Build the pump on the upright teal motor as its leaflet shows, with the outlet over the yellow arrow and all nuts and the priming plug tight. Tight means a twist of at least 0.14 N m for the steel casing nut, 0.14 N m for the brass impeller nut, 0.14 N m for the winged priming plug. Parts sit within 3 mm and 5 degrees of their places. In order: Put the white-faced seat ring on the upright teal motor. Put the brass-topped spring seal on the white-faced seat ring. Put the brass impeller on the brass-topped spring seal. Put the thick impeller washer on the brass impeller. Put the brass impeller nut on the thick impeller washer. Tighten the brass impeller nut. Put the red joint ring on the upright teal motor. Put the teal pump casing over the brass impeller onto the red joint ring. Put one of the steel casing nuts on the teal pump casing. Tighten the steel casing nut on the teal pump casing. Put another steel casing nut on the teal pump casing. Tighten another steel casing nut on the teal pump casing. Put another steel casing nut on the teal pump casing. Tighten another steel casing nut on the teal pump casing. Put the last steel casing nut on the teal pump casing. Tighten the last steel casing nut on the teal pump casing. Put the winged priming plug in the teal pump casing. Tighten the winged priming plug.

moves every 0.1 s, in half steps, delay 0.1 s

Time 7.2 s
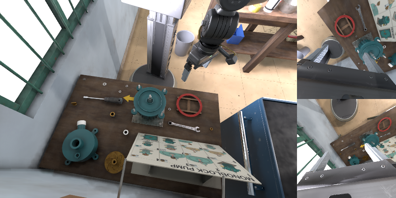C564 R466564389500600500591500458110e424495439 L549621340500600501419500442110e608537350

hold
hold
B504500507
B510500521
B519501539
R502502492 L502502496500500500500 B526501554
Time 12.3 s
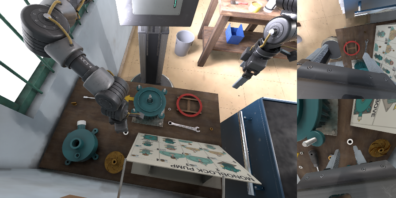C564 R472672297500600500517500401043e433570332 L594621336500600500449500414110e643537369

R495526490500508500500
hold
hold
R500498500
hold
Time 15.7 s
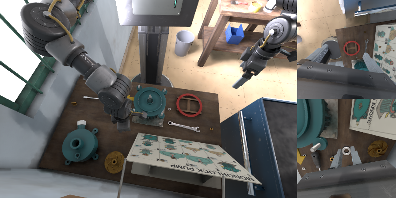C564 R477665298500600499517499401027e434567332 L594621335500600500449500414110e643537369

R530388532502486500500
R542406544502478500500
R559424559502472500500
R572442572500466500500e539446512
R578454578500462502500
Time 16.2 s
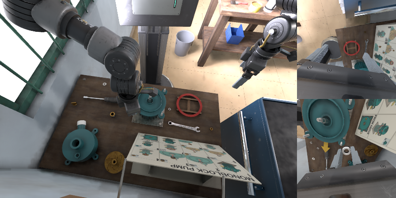C564 R487642309500600500533499406027e435550335 L594621336500600500449500414110e643537369

R574472578502462502500
R568488572502466500500
R549508551502476500500
R530520532500486498500
R513518515500494498500
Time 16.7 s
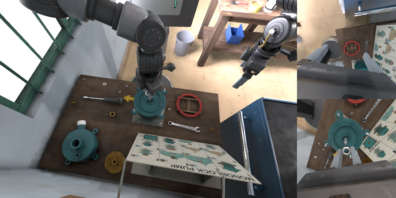C564 R502638324499600500557500418027e447543336 L594621336500600500449500414110e643537369

hold
hold
hold
hold
hold
hold
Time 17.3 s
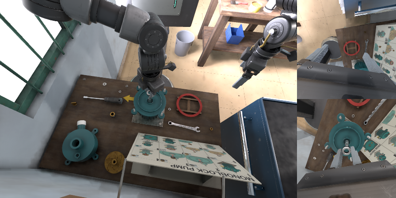C564 R503640326500600500558500419027e448544336 L594621336500600500449500414110e643537369

R502502500
R504504500500498502500
R504508500
R502510500
R502512500
R500512500
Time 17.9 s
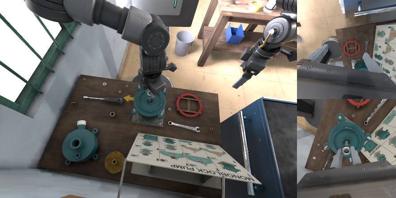C564 R504641326499600500559500419027e450545335 L594621336500600500449500414110e643537369

R500512500
R498512500
R500512500
R500512500
R500514500
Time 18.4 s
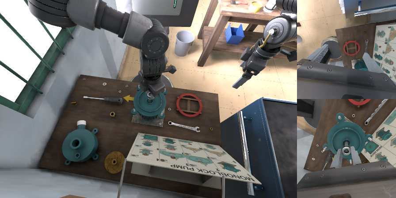C564 R504644325499600500559500419027e450547335 L594621336500600500449500414110e643537369

R498514500
R498514500
R500512500
R500512500
R500512500
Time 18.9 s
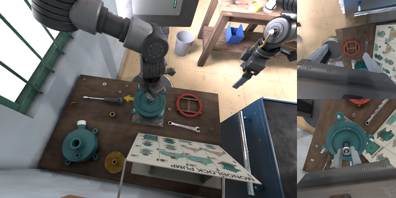C564 R504648325499600500559500419027e450550334 L594621336500600500449500414110e643537369

R500512502
R500512502
R500512500
R500512500
R500512500
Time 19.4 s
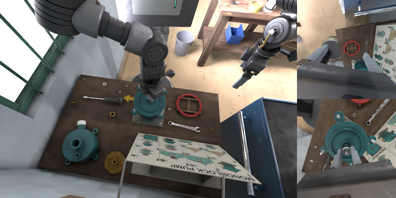C564 R504650325499600500559500419027e451552334 L594621336500600500449500414110e643537369

R500512502
R500512500
R500514500
R500514500
R500514500
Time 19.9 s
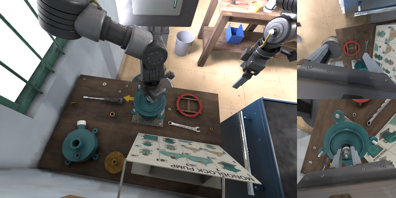C564 R504653325499600500559500419027e451554333 L594621336500600500449500414110e643537369

R500512500
R500512500
R500512500
R500512500
R500512500
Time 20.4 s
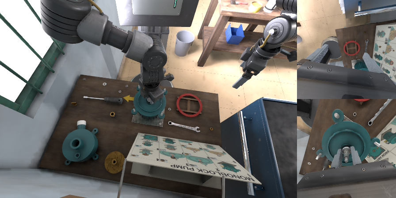C564 R504657325499600500559500419027e452557333 L594621336500600500449500414110e643537369

R500512502
R500510502
R500500500
hold
hold
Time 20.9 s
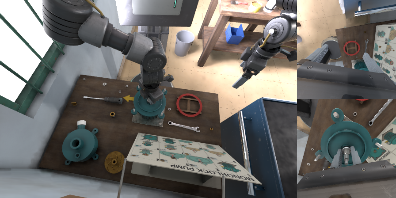C564 R504658325499600500559500419027e452558332 L594621336500600500449500414110e643537369

hold
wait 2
R500500500500500500514
R500500500500500500506
hold
hold
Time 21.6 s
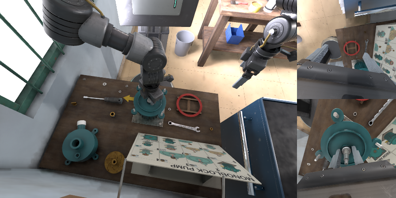C564 R504658325499600500559500419034e452558332 L594621336500600500449500414110e643537369

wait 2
R498476502500500500508
R498450502
R498428500
R496428500502504500500
R476434497502514500500
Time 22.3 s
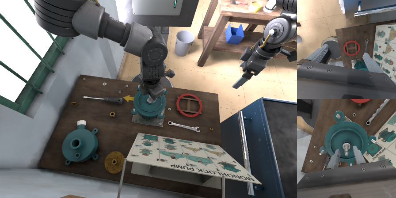C564 R504649325499600499559500419041e451552333 L594621336500600500449500414110e643537369

R452446494500528500500
R418476490500546500500
R394506489500560500500
R380532488500568500500
R380544488500570500500
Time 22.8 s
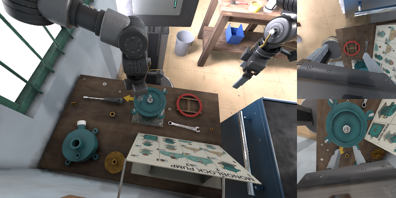C564 R487642324500600500529500404041e436547335 L594621336500600500449500414110e643537369

R383550486500568500500e397538515
R388558488500564500500e407542517
R404574491500554500500
R422592492500546500500
R442602493500534500500
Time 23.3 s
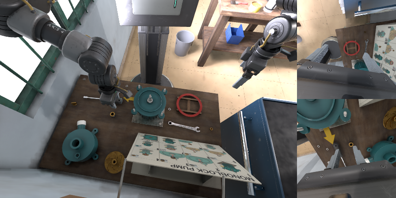C564 R462656321500600500478500403041e412557338 L594621336500600500449500414110e643537369

R454600494500528502500
R466582496500518502500
R478558499498514500500
R488530499
hold
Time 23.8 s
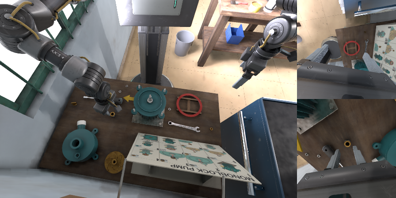C564 R452676319500600500460500409041e406573339 L594621335500600500449500414110e643537369

hold
hold
hold
hold
R502502498500520500500
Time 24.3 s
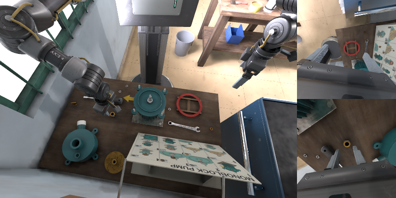C564 R452677319500600500459500409041e405574340 L594621335500600500449500414110e643537369

R504506498500544500500
R504510496500568500500e504516496
R504516494500576500500e504520498
R502528496500560500500e508524496
R502538498500534500500e510530497
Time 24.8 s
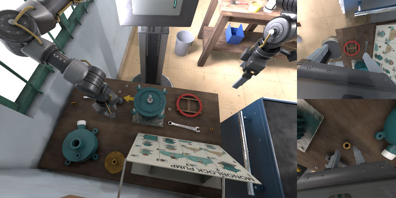C564 R453679319500600500425500434041e406577339 L594621336500600500449500414110e643537369

R500540500e510530497
R500538500e504530500
R500534500
R500528500
R500518502
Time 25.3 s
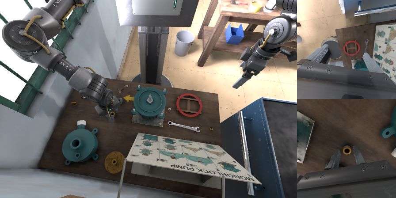C564 R453688318500600500419500441041e407583339 L594621335500600500449500414110e643537369

R500508502
hold
hold
R500500500500500500460
hold
hold
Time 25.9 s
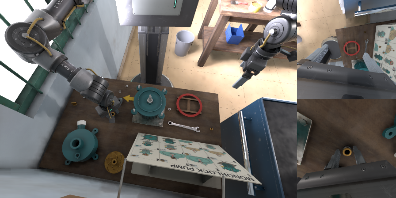C564 R453690319500600500419500441035e408585339 L594621336500600500449500414110e643537369

hold
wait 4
R500478500
R502454500
R510428501500496500500
R522418505500494500500
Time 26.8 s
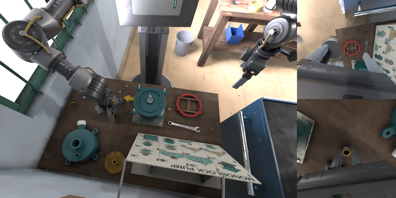C564 R453686318500600500419500441026e407583339 L594621335500600500449500414110e643537369

R534406506500490500500
R542398506502488502500
R548394506502486502500e530418492
R552394507502486500500
R564402509500482500500
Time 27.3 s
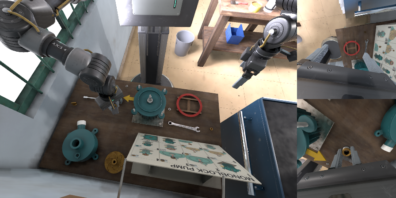C564 R461664320500600500424499435026e410568338 L594621336500600500449500414110e643537369

R578412510500478500500e563426491
R589428513500472500500e585426490
R599438513502470500500e591434493
R605444515502470500500
R605446515500470500500
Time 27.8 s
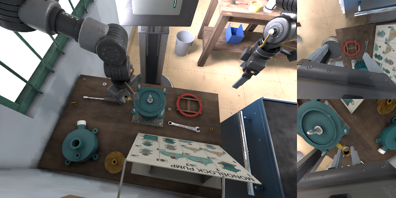C564 R479644322499600500438499422026e426550336 L594621336500600500449500414110e643537369

R597466515500472500500
R587490513500474500500
R566512509500480498500
R542520504500486498500
R518516501
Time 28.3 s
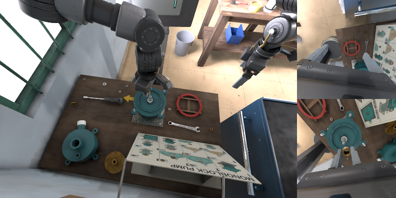C564 R502638325499600500457500410026e446546335 L594621336500600500449500414110e643537369

hold
hold
R500498502
hold
hold
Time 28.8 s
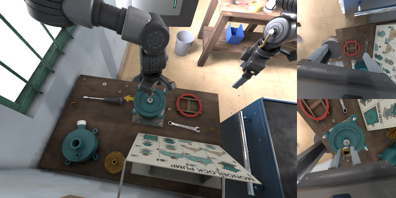C564 R504640326500600500459500409026e448547335 L594621336500600500449500414110e643537369

hold
hold
hold
R500502500
R500506498
R500510498
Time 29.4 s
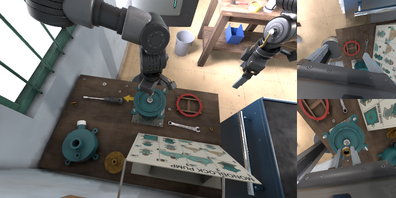C564 R504640326500600500459500409026e448547335 L594621336500600500449500414110e643537369

R500512500
R500512502
R500512502
R498512500
R498512500
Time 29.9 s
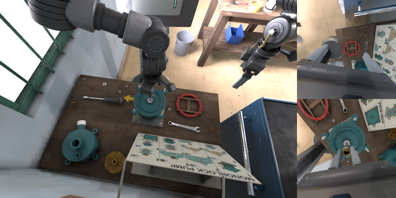C564 R504643326500600500459500409026e449549334 L594621336500600500449500414110e643537369

R498512500
R500512500
R500512500
R500512500
R500512500
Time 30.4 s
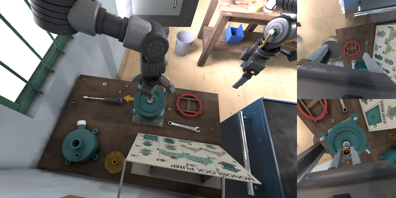C564 R504646325500600500459500409026e449551334 L594621336500600500449500414110e643537369

R500512500
R500510500
R500510502
R500512502
R500512502
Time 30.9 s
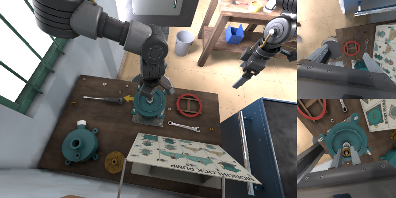C564 R504648325500600500459500409026e449553333 L594621336500600500449500414110e643537369

R500512500
R500512500
R500500500
hold
hold
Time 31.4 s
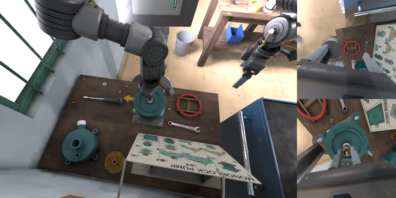C564 R504650326500600500459500409026e450555333 L594621336500600500449500414110e643537369

hold
hold
hold
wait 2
R498502500
hold
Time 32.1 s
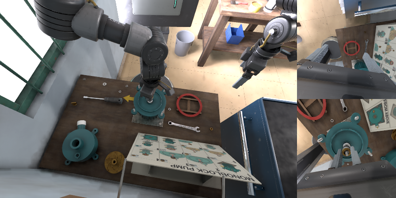C564 R504650325500600500459500409026e449555333 L594621336500600500449500414110e643537369

hold
R498502500
hold
R500500498
R502502498
hold
R502504500
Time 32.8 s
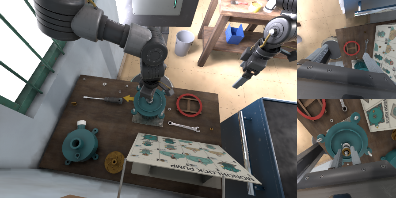C564 R504650325500600500459500409026e449555333 L594621336500600500449500414110e643537369

R502504502
hold
hold
R500500502
R500502502
R498502500
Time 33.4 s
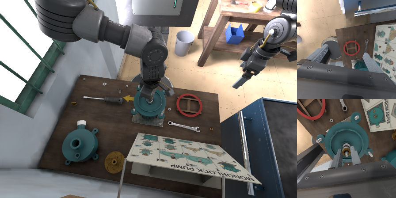C564 R504651325500600500459500409026e450555333 L594621335500600500449500414110e643537369

hold
R500500500
hold
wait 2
R500502500
R500504500
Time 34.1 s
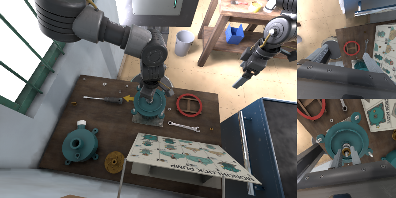C564 R504651325500600500459500409026e449556333 L594621336500600500449500414110e643537369

R500508500
R500510500
R500512500
R500512500
R500512500
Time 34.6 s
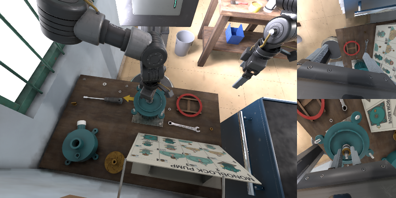C564 R504654325500600500459500409026e450557332 L594621336500600500449500414110e643537369

R500512500
R500508500
R500506500
hold
R500500500
hold
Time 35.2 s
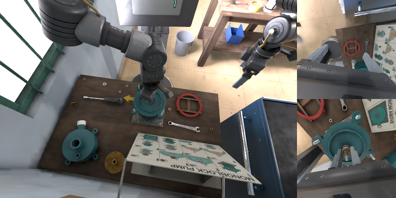C564 R504655325500600500459500409026e450558332 L594621336500600500449500414110e643537369

hold
hold
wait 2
R500500500500500500514
R500500500500500500508
hold
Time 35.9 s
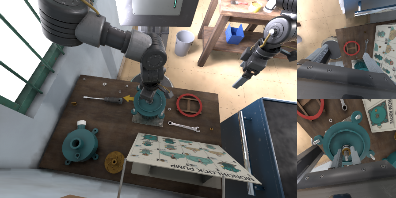C564 R504655325500600500459500409027e450558332 L594621336500600500449500414110e643537369

hold
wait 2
R498476502500500500505
R498452500
R498432496
R493432490498504500500
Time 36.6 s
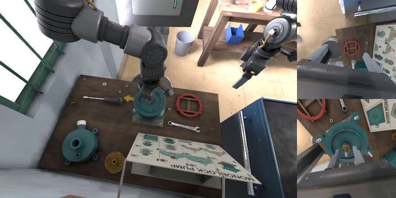C564 R504649325500600500459500409039e449555333 L594621335500600500449500414110e643537369

R480434469498516496500
R463446444496528494500
R446480421494538492500
R437518409494542492500
R435546406494544492500
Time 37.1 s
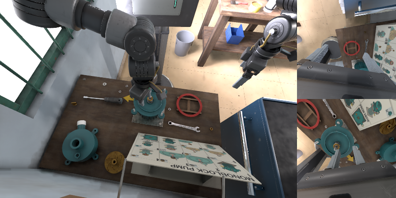C564 R496638314504600496442499418039e441548335 L594621336500600500449500414110e643537369

R437552405492546492500
R437554407490544493500
R437554407490544493500
R439554409488542493500
R442550415488540493500
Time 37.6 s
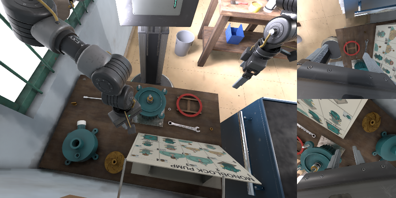C564 R481651291507599489417500444039e430559333 L594621336500600500449500414110e643537369

R450544425488536495500
R459538438488528495500
R467540448488524497500
R469542450488522497500
R470546454488522497500
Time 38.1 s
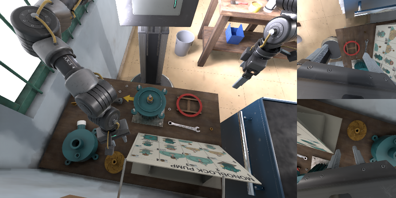C564 R470661275507597479405500468039e427570332 L594621336500600500449500414110e643537369

R470546452488522497500
R470546456488520497500
R472546458488520497500
R476540463490516497500
R480534469492514500500
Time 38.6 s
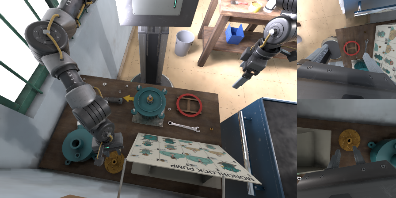C564 R463672264504595469401500485039e428580332 L594621335500600500449500414110e643537369

R487520481494508500500
hold
hold
hold
hold
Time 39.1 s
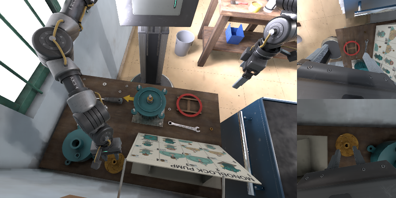C564 R461676261503594466401500489039e429584332 L594621336500600500449500414110e643537369

hold
R502516494
R503530488
R503540486
R503536486
R503534488
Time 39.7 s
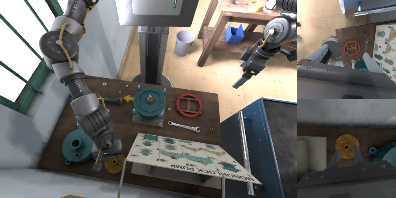C564 R461680259503594466401500489039e433588332 L594621336500600500449500414110e643537369

R503528488
R501526490
R500522492
hold
R500504498
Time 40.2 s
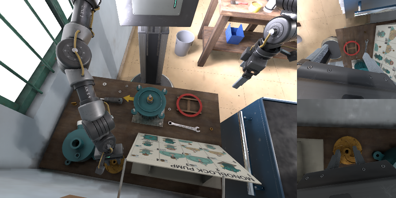C564 R462687257503594466401500489039e440594333 L594621336500600500449500414110e643537369

hold
hold
hold
R500500500500500500461
hold
hold
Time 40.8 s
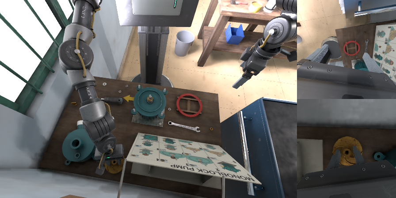C564 R462688257503594466401500489038e440595333 L594621336500600500449500414110e643537369

hold
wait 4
R500480508
R499458516
R499434520e448438493
R499426524e452436496
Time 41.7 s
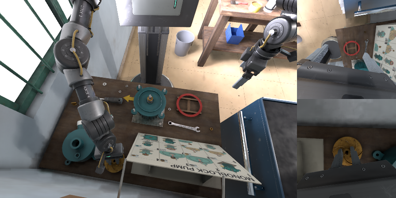C564 R462685258503594466401499489024e437592332 L594621335500600500449500414110e643537369

R503420522e460436498
R507420518e470438500
R511422517500502500500
R511424515
R513426517
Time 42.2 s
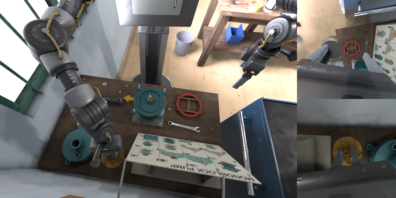C564 R463667263503594466401499490024e428577332 L594621335500600500449500414110e643537369

R511422515
R511424517
R509428514
R509434514
R507440512
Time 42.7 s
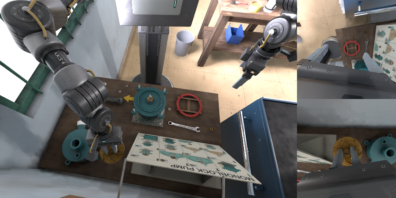C564 R465650266503594466400499490024e425565333 L594621335500600500449500414110e643537369

R509444513
R509448513
R509450514
R513456521500502500500
R520466533
